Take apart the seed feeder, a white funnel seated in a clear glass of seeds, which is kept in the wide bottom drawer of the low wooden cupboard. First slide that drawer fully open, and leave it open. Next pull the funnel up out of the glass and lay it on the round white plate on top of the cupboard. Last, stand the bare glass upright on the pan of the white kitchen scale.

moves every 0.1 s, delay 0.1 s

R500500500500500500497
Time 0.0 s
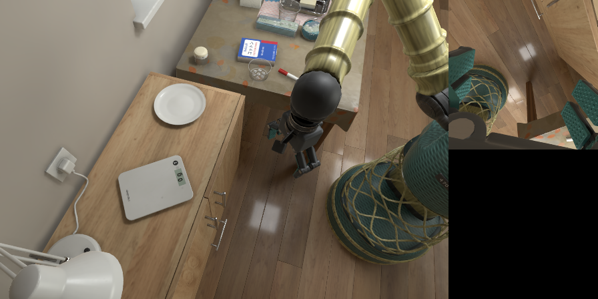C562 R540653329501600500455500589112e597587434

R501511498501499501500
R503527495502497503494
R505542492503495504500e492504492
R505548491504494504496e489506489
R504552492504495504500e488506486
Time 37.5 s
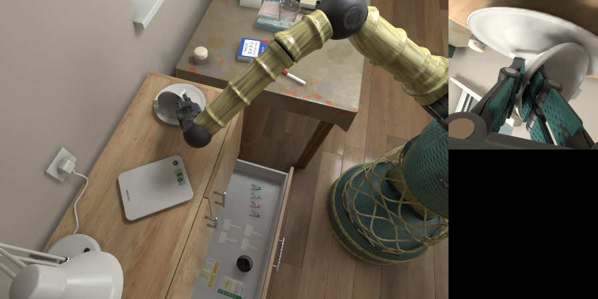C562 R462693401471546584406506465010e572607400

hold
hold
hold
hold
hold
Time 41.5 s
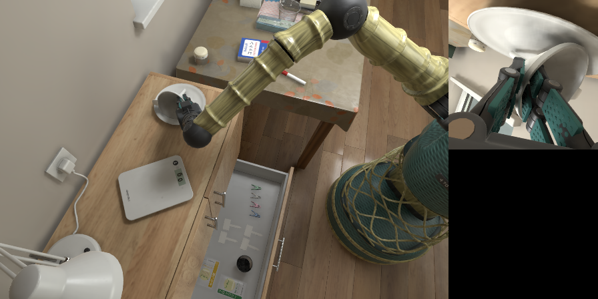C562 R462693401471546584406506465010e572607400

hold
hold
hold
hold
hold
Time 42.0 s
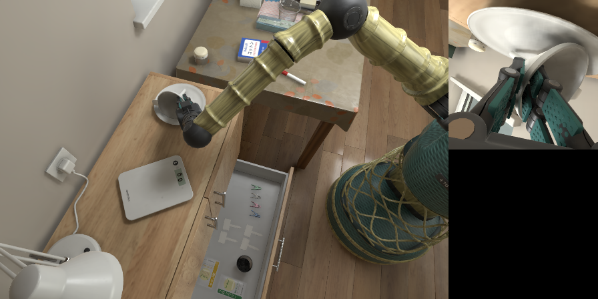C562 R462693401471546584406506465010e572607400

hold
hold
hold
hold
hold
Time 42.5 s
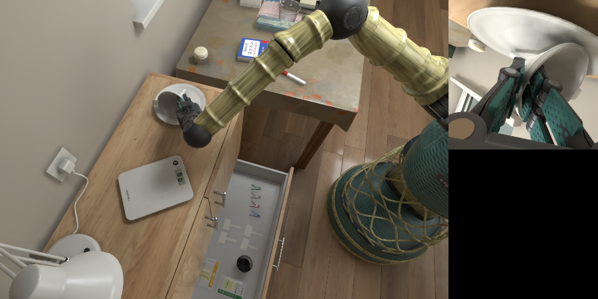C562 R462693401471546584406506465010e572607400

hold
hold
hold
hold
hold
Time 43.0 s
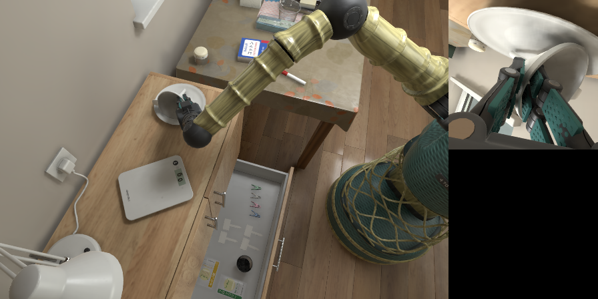C562 R462693401471546584406506465010e572607400

hold
hold
hold
hold
hold
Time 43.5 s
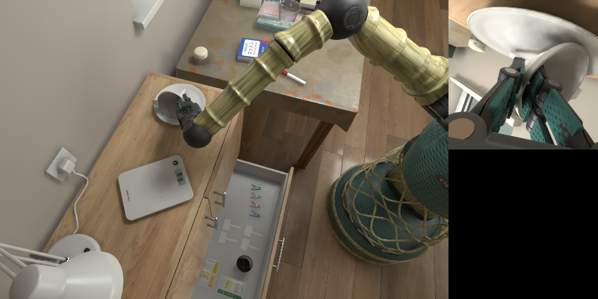C562 R462693401471546584406506465010e572607400

hold
hold
hold
hold
hold
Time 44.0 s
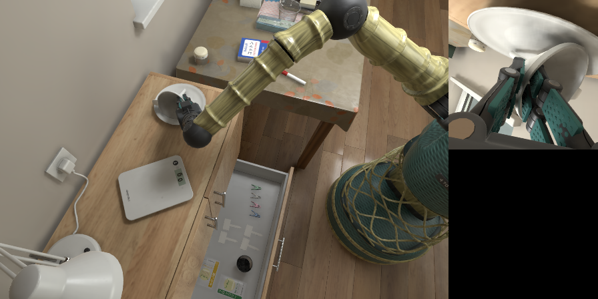C562 R462693401471546584406506465010e572607400

hold
hold
hold
hold
hold
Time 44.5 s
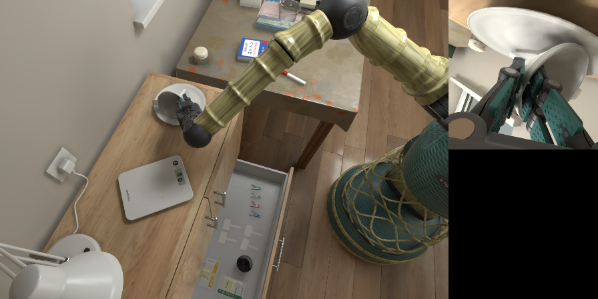C562 R462693401471546584406506465010e572607400

hold
hold
hold
hold
R500500500500500500528
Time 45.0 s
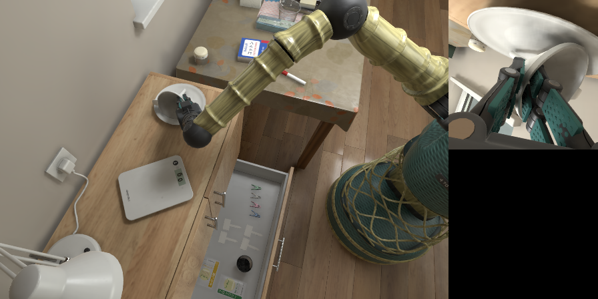C562 R462693401471546584406506465010e572607400

hold
hold
R501499499
R503496495
R509490482
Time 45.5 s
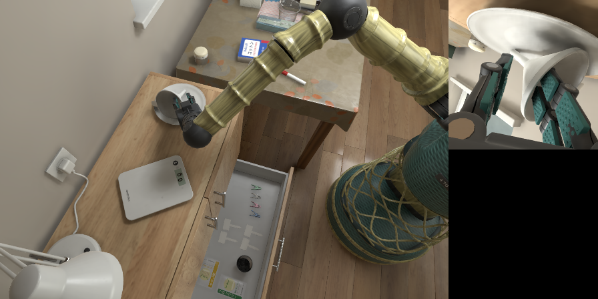C562 R463693400471546584406506465038e572607400

R517485470499500500503e507487489
R527485465496501500500e511483496
R536490468493502499504e514481505
R543495472490502498500e516480512
R546497473489503498503e516480516
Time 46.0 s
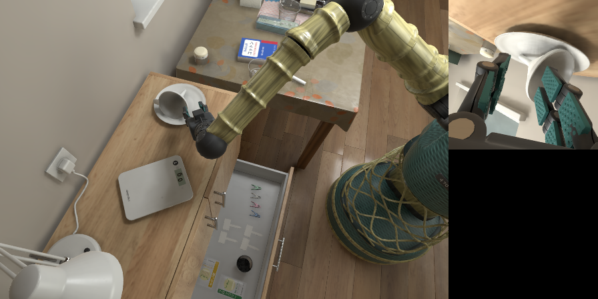C562 R478688383473554580406503466044e578597399

R548498473489503498500e515482517
R548499472488503498503e515484517
R548499473488503498500e515486517
R548499473488503497503e513489516
R547504471488503497500e510492515
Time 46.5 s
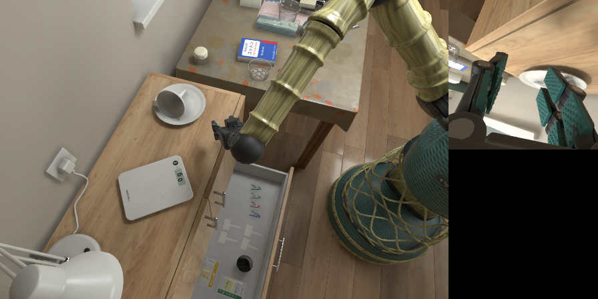C562 R504687368477570567405498469053e587588408

R545510470488503497504e506496512
R541518469488503497500e501500508
R536525469487504497504e496505506
R528532471486504497500e491512507
R520538473485503497504e487518509
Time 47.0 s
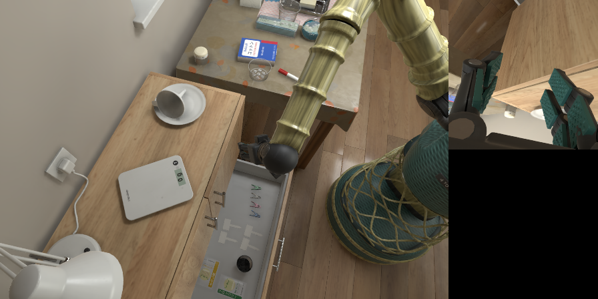C562 R525698351483584551403495475061e587589412

R513544474484503497500e483523510
R508548475484504497503e480526508
R503550477485503497500e479528505
R500551479486502498503e479530502
R499552480487502498500e479531501
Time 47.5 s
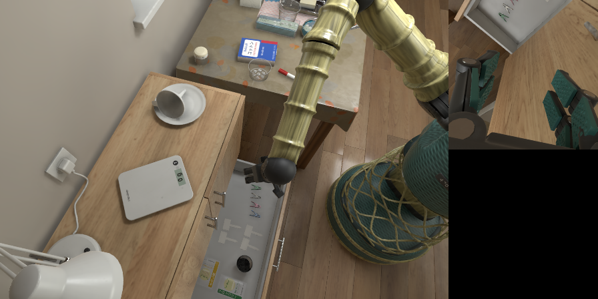C562 R528724338489595528402494482072e576603413

R499552479487503498503e480532500
R498551479487503499500e481532499
R498551480488502499503e481534499
R499551479488502498500e481537498
R498552479487502498503e483537498
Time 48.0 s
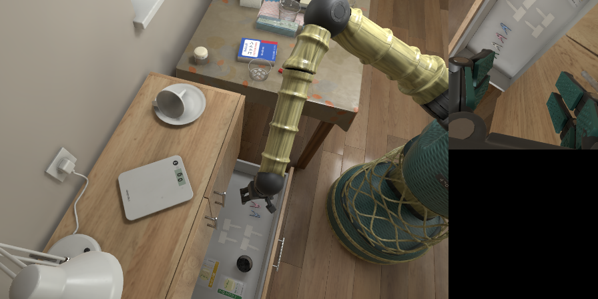C562 R527752327493599508401494488078e566621411

R498551480487502499500e484537498
R498550480487503499503e485538497
R498550480487503499500e486539496
R498551479488502499503e487540496
R499551480488502499500e488542496
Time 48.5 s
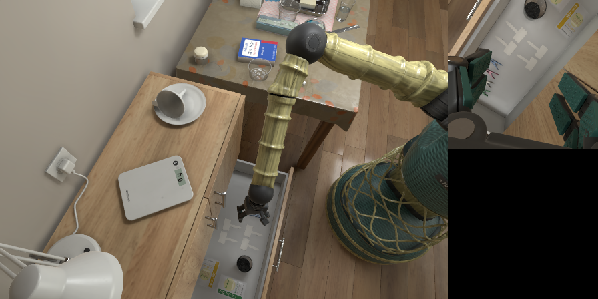C562 R526779316495599486400494494088e558641407

R499552480487502499503e489545494
R498551480487503499500e491546495
R498551480488503499503e492549494
R498550480488502499500
R498550480487502499503
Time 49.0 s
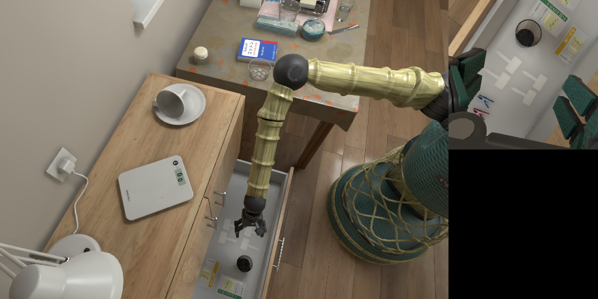C562 R525807304497594466400496499094e553667403

R498551481487503499500
R497551481488503499503
R497551480488503499500e505564498
R497548482488503500500e508562499
R497540486490502500500e511557504
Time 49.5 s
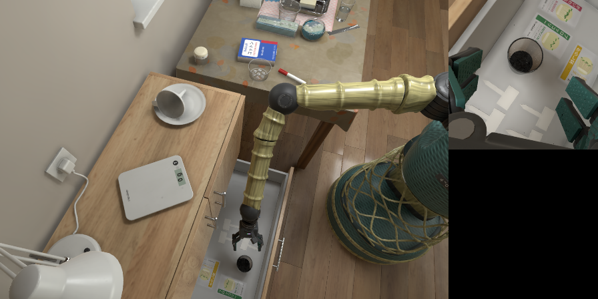C562 R524834293498585447400500504101e555699402

R498528491493502500500e512546509
R499514497e507525507
R499504500498501501500e503507505
hold
hold
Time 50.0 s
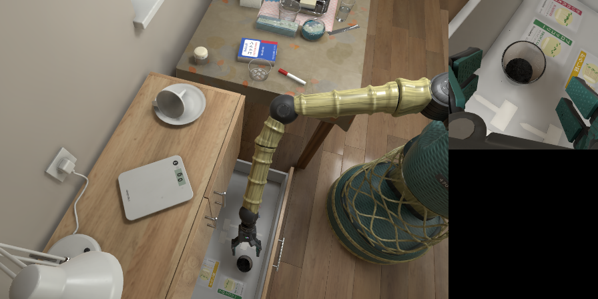C562 R524842291497581441400500505101e558712405

hold
hold
hold
hold
R500500500
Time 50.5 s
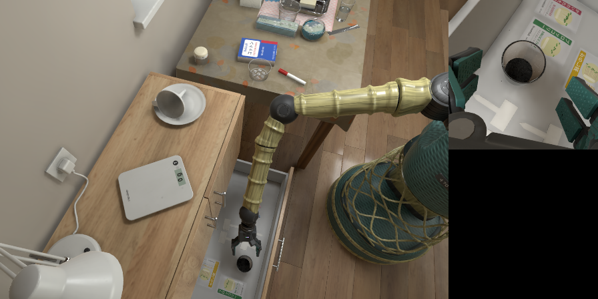C562 R523842291497581441400500505101e558712405

hold
R500503498
R499514491
R498524485
R499529483
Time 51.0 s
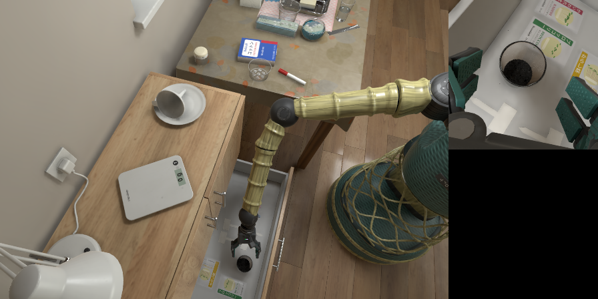C562 R523847287497581441400500505101e559718401

R499527483
R499524484
R499522484
R499521485
R499517488
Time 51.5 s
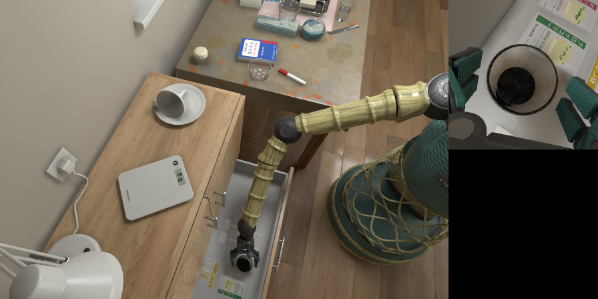C562 R522861278497581441400501505101e565733391

R500509494
R500502498
hold
R501500500500500500460
R500500500500500500460
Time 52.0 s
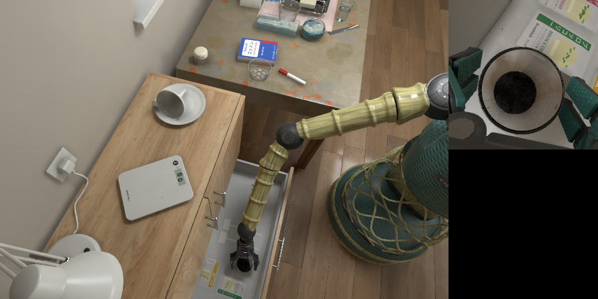C562 R522863277497581441400500505097e566735388

R500500500500500500460
R500500500500500500490
R501500500500500500490
R501500500500500500490
hold
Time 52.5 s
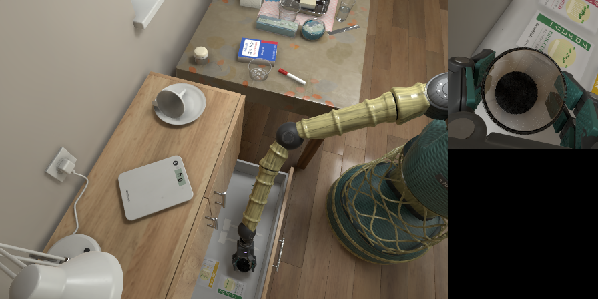C562 R522863277497581441400500505077e566735388

R500500500
hold
hold
hold
hold
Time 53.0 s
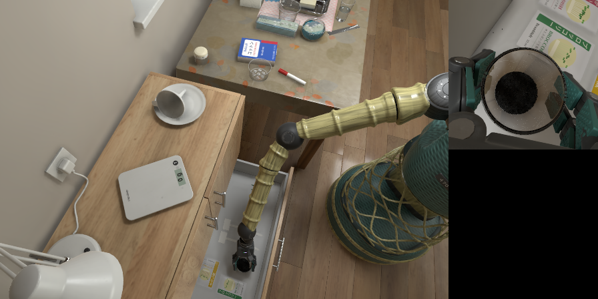C562 R522863277497581441400500505077e566735388

hold
hold
hold
hold
hold
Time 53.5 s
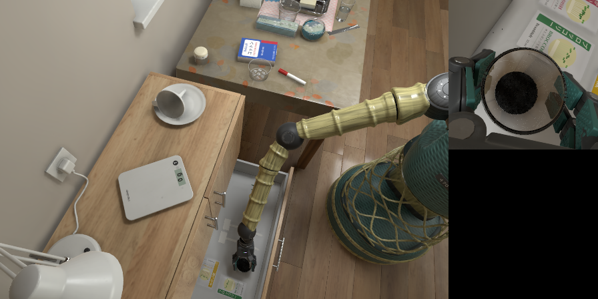C562 R522863277497581441400500505077e566735388

hold
hold
hold
hold
R500481500
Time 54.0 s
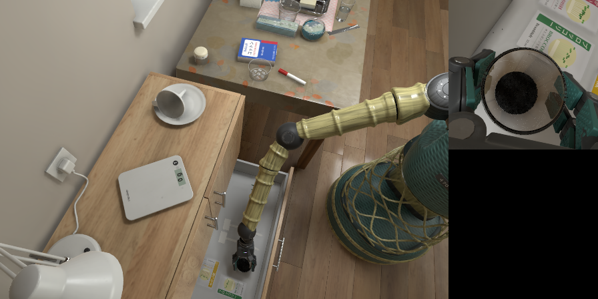C562 R522863277497581441400500505077e566735388

R500462500
R498447499e479450509
R500444500e480447508
R499442501e482445508
R498442502e486446510
